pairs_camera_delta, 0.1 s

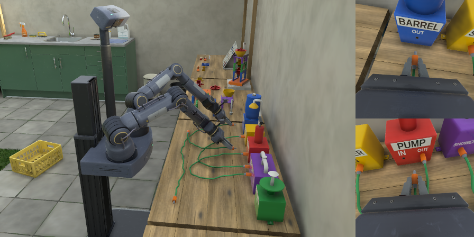R 308 164 1846, 74 66 12, -20 39 -90, 16. L 363 34 2176, 71 66 25, -5 39 -92, 16. Base. Camera 944, 0 -92 -40

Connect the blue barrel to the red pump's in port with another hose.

R: position x=+28 y=+0 z=+24 rotation rx=+0.2 ry=-4.0 rz=-2.1 grip=-16 | L: position x=+18 y=+1 z=+3 rotation rx=+0.0 ry=+4.4 rz=+0.0 grip=-16
